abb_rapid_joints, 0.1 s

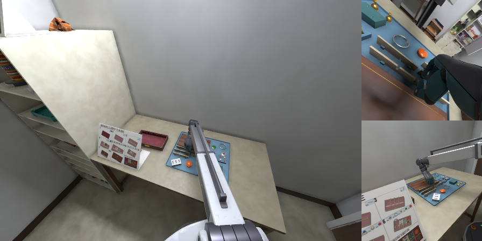R joints 10 75 311 14 -110 -158, 701 -87 42, 0 0 -100, -85 53 0, 1, tips 18 33 104, 18 63 105, 6 37 87, -9 31 79, -18 32 71. Torso joints 703. Base. Camera 38 152 934, 76 -17 -63, -22 -98 0
MoveAbsJ [10.0,75.3,311.1,13.7,-109.7,-157.7], vmax, fine, tool0;
g_MoveTo 1.3;
Set_thumb [17.6,33.4,103.9];
Set_index [18.4,62.6,104.7];
Set_middle [6.3,36.7,86.6];
Set_ring [-8.7,31.3,78.6];
Set_little [-18.5,32.0,70.6];
Set_torso [703.1];
Set_base [0.0,0.0,0.0];

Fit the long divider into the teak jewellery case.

MoveAbsJ [10.2,75.2,310.7,13.6,-109.6,-157.9], vmax, fine, tool0;
Set_thumb [17.4,32.4,103.6];
Set_index [17.9,62.3,105.0];
Set_middle [6.2,37.0,87.1];
Set_ring [-8.8,31.5,77.4];
Set_little [-18.2,32.2,71.3];
Set_base [0.0,-0.2,0.0];
